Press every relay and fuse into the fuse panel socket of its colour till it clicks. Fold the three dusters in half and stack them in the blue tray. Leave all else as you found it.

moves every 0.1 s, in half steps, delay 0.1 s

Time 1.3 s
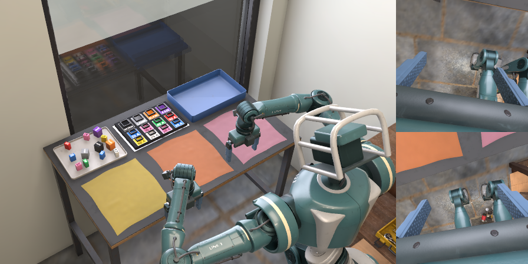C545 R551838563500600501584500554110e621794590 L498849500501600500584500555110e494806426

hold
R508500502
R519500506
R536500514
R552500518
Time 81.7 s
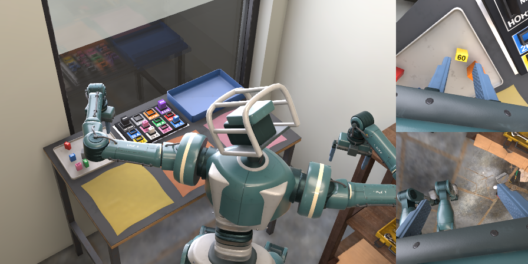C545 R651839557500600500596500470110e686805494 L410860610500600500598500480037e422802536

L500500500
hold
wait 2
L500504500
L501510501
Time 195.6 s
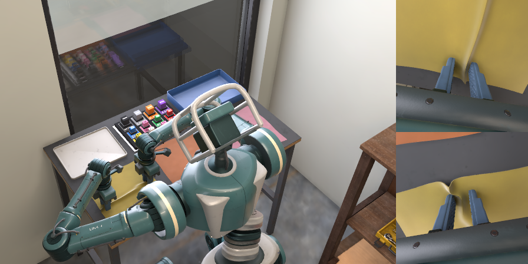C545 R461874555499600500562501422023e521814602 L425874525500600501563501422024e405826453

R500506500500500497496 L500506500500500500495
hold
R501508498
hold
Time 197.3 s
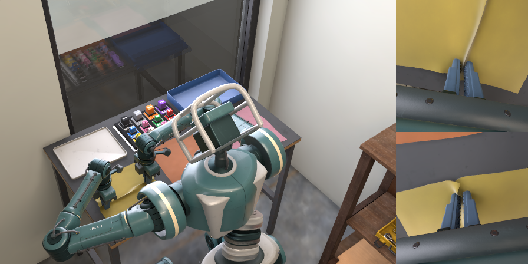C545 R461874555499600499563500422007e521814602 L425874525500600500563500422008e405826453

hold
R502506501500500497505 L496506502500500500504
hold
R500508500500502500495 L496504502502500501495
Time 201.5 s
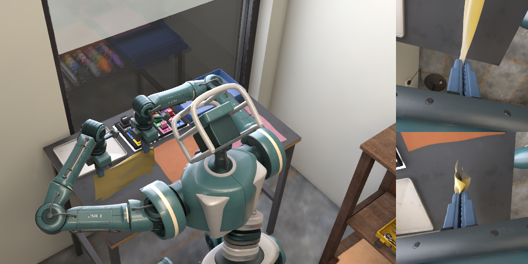C545 R461828555500600500563500422002e522786599 L425828526500600501563501422002e401800459

hold
hold
hold
hold
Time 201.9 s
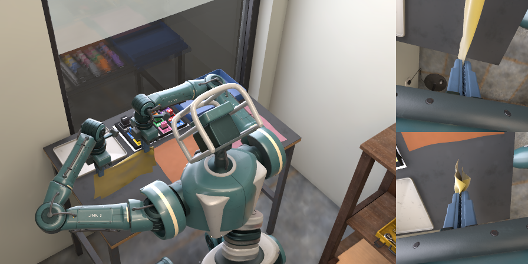C545 R461827555500600500563500422002e522786599 L425827526500600501563501422002e402799459

hold
hold
hold
hold
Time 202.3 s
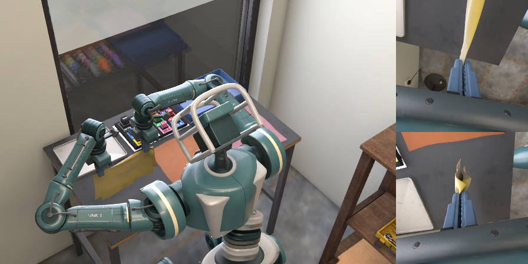C545 R461827555500600500563500422002e522786599 L425828526500600501563501422002e402799459

hold
hold
hold
hold
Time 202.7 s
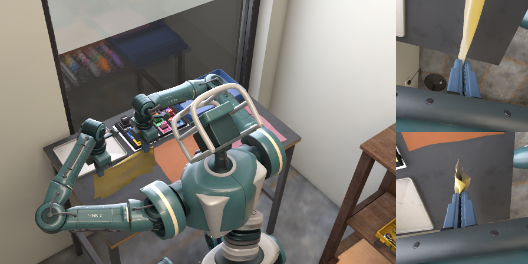C545 R461827555500600500563500422002e522786599 L425828526500600501563501422002e402799459

hold
hold
hold
B500499501
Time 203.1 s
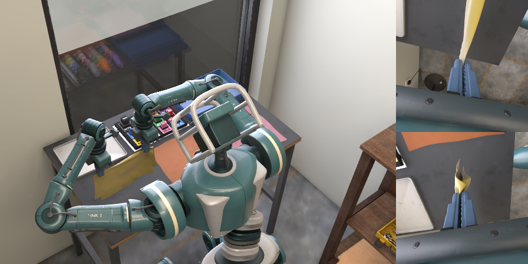C545 R461827555500600500563500422002e522786599 L425828526500600501563501422002e402799459

B500496500
B500491500
B501486499
B501482499
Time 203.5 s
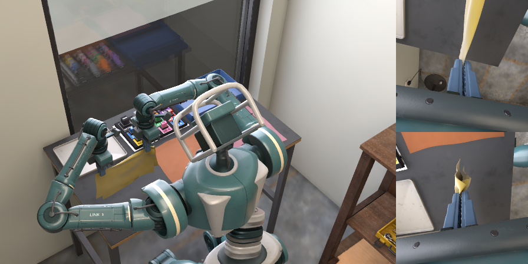C545 R463827556500600500563500422002e523786600 L426828527500600501563501422002e403799460

B501479498
B501475498
B501471498
B501468498
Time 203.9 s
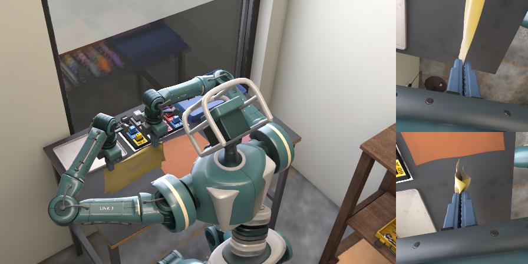C545 R471827563500600500562500422002e530786605 L434828534500600501562501422002e409799466

B501466498
B501465498
B502463498
B502461498
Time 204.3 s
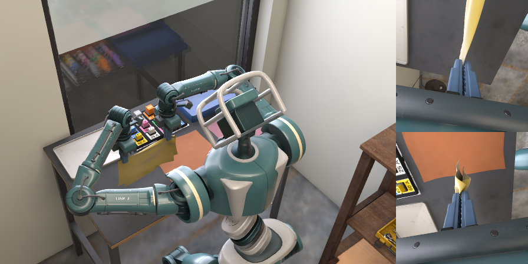C545 R482827572500600500562500422002e542786614 L445828543500600501562501421002e420799475

B502460498
B501460497
B501461497
B501462497
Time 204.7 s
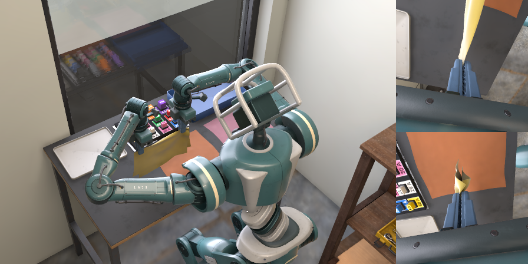C545 R496827583500600500561500421002e555786625 L458828555500600501561501421002e433799487

B502463498
B502464498
B501466498
B501469498
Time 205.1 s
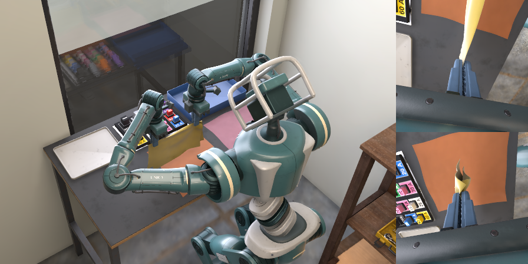C545 R508827594500600500561500421002e568786634 L471828565500600501561501421002e445799498

B501473498
B501476498
B501480499
R500500500 B501483499
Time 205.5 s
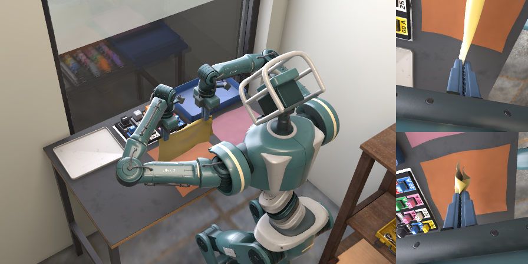C545 R517827601500600500560500420002e578786642 L480828572500600501560501420002e454799506

B500487499
B500492499
B500497500
L498500499
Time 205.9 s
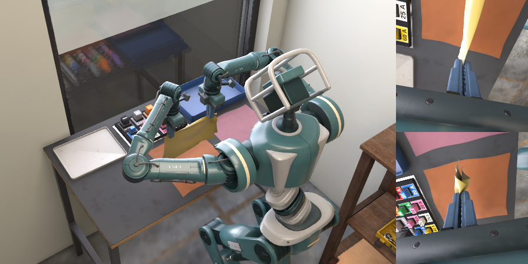C545 R521827604500600500560500420002e583786645 L484827576500600501560501420002e458799509

hold
hold
hold
hold
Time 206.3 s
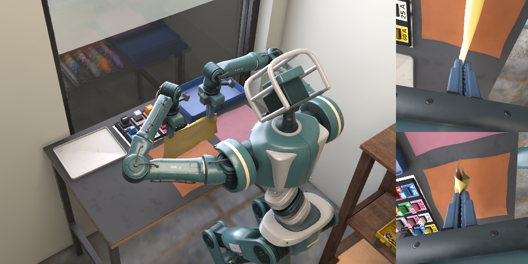C545 R521827604500600500560500420002e583786645 L483827575500600501560501420002e458799509

hold
hold
hold
R504500508502500501500 L504500508502500501500
R510498517 L510498517
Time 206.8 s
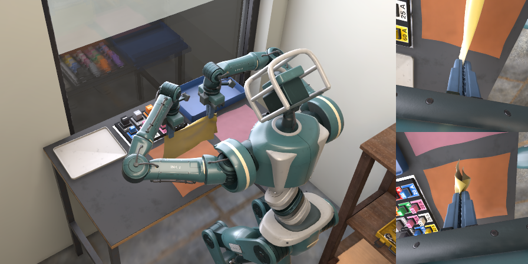C545 R521827604500600500560500420002e583786645 L483827575500600501560501420002e458799509

R516496529503500502500 L516496529503500502500
R521496537507500505500 L521496537507500505500e500484534
R526496546508500506500 L525496545508500506500e502474538
R530496551508500506500 L529494550508500506500e504474547
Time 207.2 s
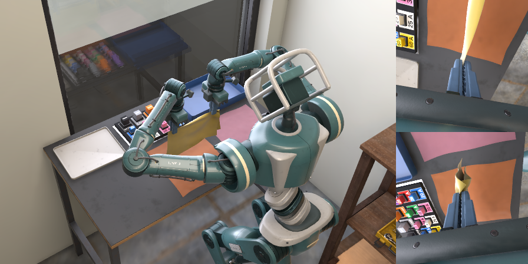C545 R525826610497600503560504420002e587786648 L487827582497600504560505420002e458798515

R531494554508500506500 L531494554508500506500
R531494554508500506500 L531494554508500506500
R531494554509500504500 L531494554508500506500
R531494554509500504500 L531494554508500506500
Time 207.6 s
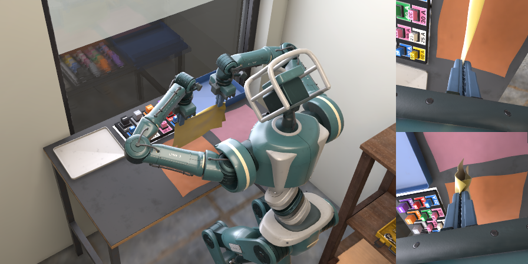C545 R531825621493599508560511421002e597786654 L493826593493599509560511421002e459793525

R531494554508500506500 L531494554508500506500
R531494554508500506500 L529494552508500506500
R531496554508500506500 L530494551508500506500
R531496554508500506500 L529494552510498507500
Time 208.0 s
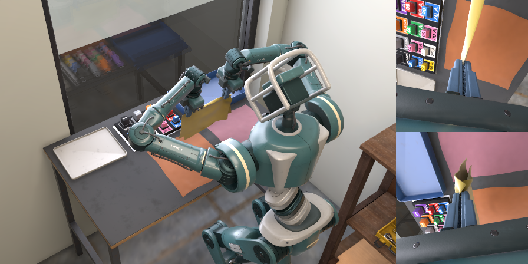C545 R537824633489598514560518422002e608786658 L500824604489598515559518422002e461791537

R531494554508500506500 L531494554510500507500e521482549
R531494554508500506500 L531494554508500506500e524480549
R529494552510500507500 L532494552508500506500
R529494552510500507500 L532494552508500506500
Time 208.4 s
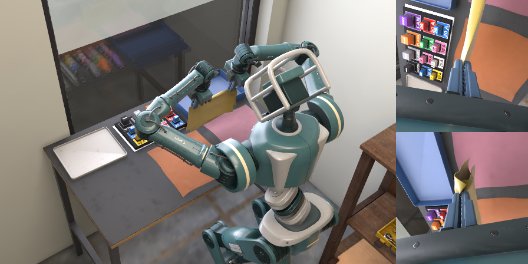C545 R544823644484597520559525423002e619788661 L506823615485597520559525423002e465787548

R530494555508500506500 L529494552510500507500
R530494555508500506500 L528494554510500507500
R524494556510500507500 L524496556510500507500
R517496559511500508500 L517496559510500507500
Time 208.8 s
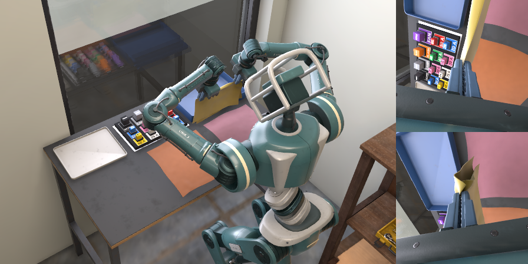C545 R550822655480595526558533425002e629790662 L512822627480594526557533425002e471785558

R508498562511500508500 L508498562511500508500
R501500562511500508500 L499498563511500508500
R491502562511500508500 L491500562511500508500
R483502562513502509500 L484502560513500509500
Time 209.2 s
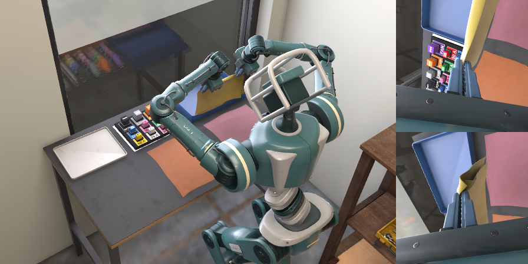C545 R551821668474591533556542428002e636792662 L513822640475591533556541428002e477784566

R477502560513502509500 L477504557513500509500e514498515
R474504558513500509500e497502500 L474504558513500509500
R472504556511500508500 L471502558513500509500
R471502558513500509500 L471504558511500508500e511522520
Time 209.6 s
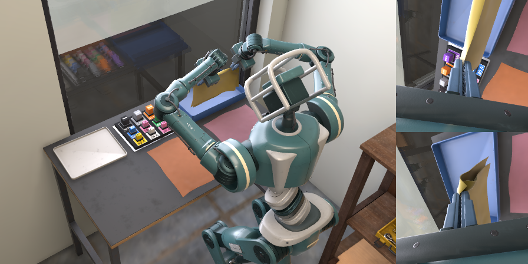C545 R546822680469586541553551432002e636794662 L509823652469586540553551432002e480785570

R470504557512500511500 L471504555511500508500e511522520
R470504557512500511500 L471504555513500509500e510514514
R472504556513500509500 L472504556513500509500e514506515
R472504556513500509500 L472504556513500509500
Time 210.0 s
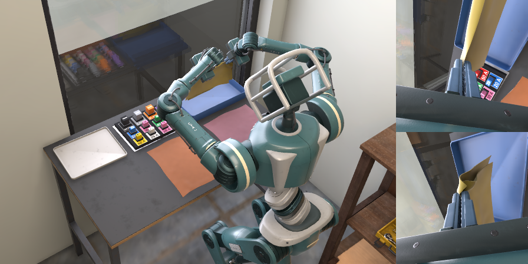C545 R540823692464580547549560436002e634795662 L502824663464580547549559436002e483788574

R472504556513500509500 L472504556513500509500
R474504555511500508500 L471502555513500509500
R474504550511500508500 L474502550511500508500
R479502544509500509500 L479504544510500507500
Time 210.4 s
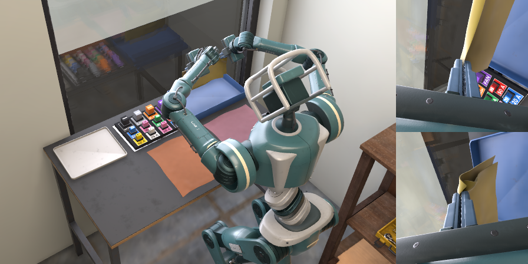C545 R534824704459574554545567442002e630798663 L496824675459574553545567442002e486790578

R484502533508500506500 L484502533508500506500
R488500524507500505500 L488500524
L494500513503500502500
hold
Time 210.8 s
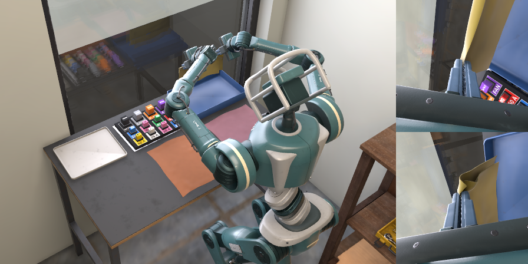C545 R531824710456569557543572445002e628799663 L493825682456570557543571445002e489792581

R500500500
hold
hold
hold
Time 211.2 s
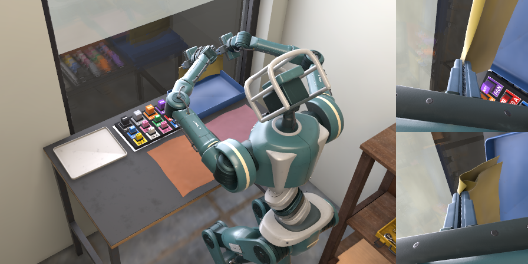C545 R531824711456569557542572445002e627800663 L493825682456569557542572445002e490792581

hold
hold
hold
hold
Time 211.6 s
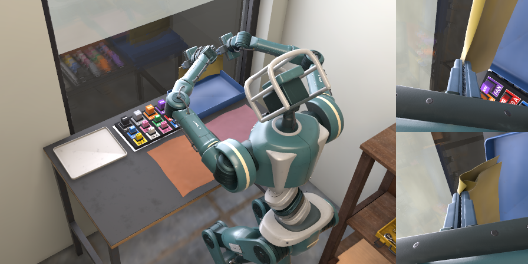C545 R531824711456569557542572445002e627800663 L493825682456569557543572445002e490792581

hold
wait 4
R499504502 L499504502
R497508505 L498508503
R494514508 L495514507
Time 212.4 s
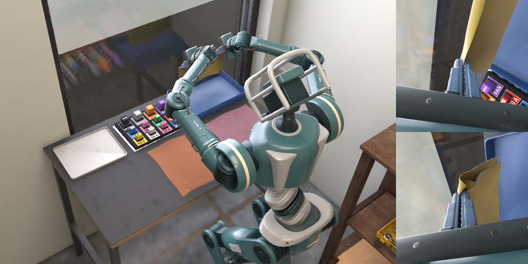C545 R530824711456569557542572445002e627800663 L493825682456569557543572445002e490792581

R493518510 L493520510
R494524513 L494524513
R492528514 L492526514
R491528513 L492526514
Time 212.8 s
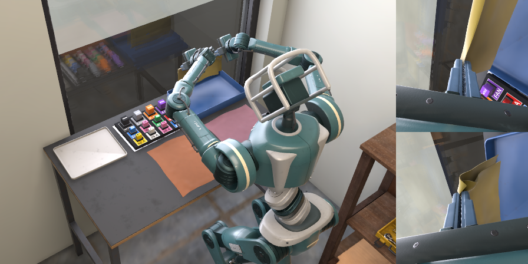C545 R529828713456569557542572445002e626801663 L492829684456570557543572445002e490795582

R491526513500500500500 L490528515
R494528513 L492528511
R497530508498500499500 L495530507498500499500
R501530498497500498500 L503528500497500498500
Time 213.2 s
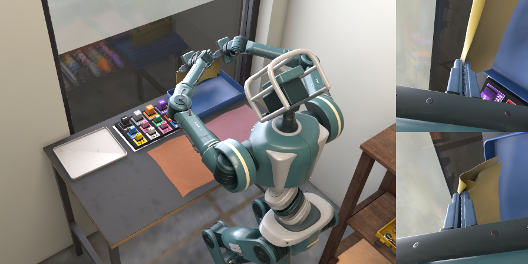C545 R527834715456570557542572445002e624804663 L490835686456570557543572445002e492798583

R507528490495500497500 L507526490495500497500e497502498
R513524485495500497500 L514526483495500497500
R515522482493500495500 L514522480495500497500
R517522480493500495500 L515524479493500495500
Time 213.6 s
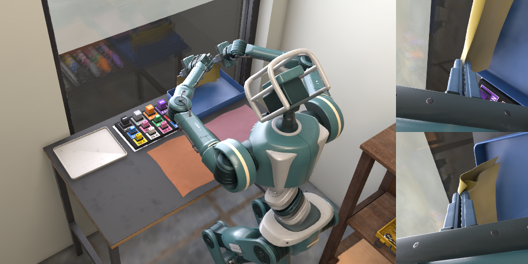C545 R529840714458572555544569443002e625806663 L492840685458572555544569443002e491799583

R516522477493500495500 L515522479492500494500
R518522478493500495500 L517522480492500494500
R517522480492500494500 L517522480493500495500
R515524479492500494500 L515522479493500495500
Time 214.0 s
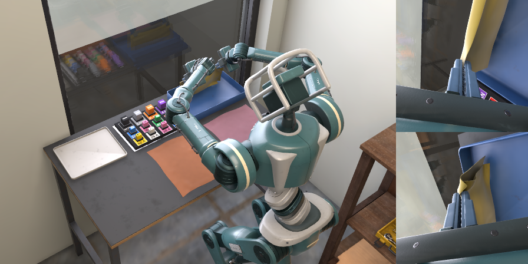C545 R532844709460576551546565440002e628807664 L495845681460576551546565439002e490801582

R515524479492500494500 L515522479492500494500
R515522479492500494500 L515522479492498494500
R515522482492500494500 L517524480493500493500
R515524482492500494500 L515524482493500493500
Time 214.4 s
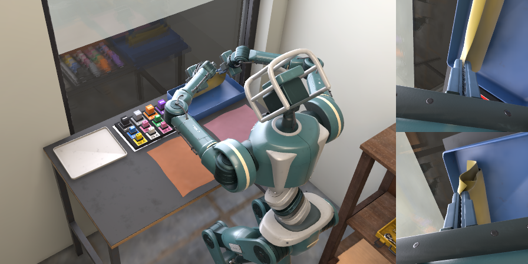C545 R535849705463580547549560436002e630808664 L498850676463580547549560436002e488803581

R515524479492500494500 L514524480492500494500
R515524479493500493500 L515524482492500494500
R515524479493500493500 L517524480492500494500
R514524480490500493500 L515524479492500494500
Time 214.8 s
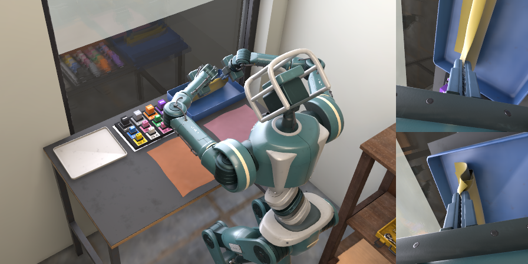C545 R539854701467584543551554433002e631809663 L502855672467584543552554433002e487805581

R515524482490500493500 L514524480490500493500
R515524482490500493500 L513524482490500493500
R514526480492500494500 L514524483490500493500
R513526482492498494500 L515526482490500493500
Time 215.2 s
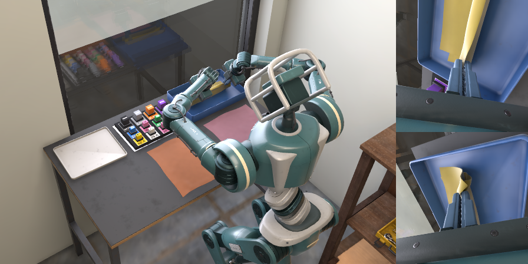C545 R542859697471588537554547430002e632810663 L505860668471588537554547430002e487807580

R514526483490498493500 L514526480491500491500e497506498
R514524483490500493500 L513526482493500493500
R514524483493500493500 L512524484492500494500
R512524484493500493500 L513524485492500494500
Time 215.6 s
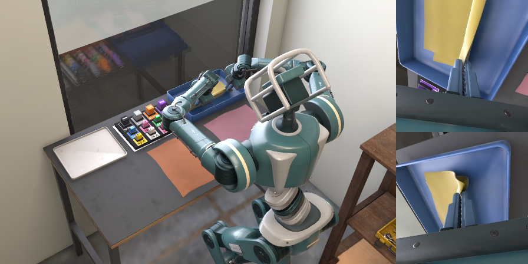C545 R545865693475592531556540427002e633812663 L508865664476592532556540428002e486809580

R509522487493500495500 L511520488493500495500
R507516490495500497500 L507516490495500497500
R505512493497500498500 L505512493
R502506497
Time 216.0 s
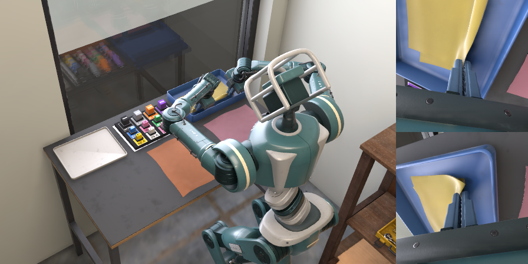C545 R547869690478594527557535426002e633813663 L510869662479594527557535426002e486811580

R501502498
hold
hold
R500500500500500500522 L500500500500500500522
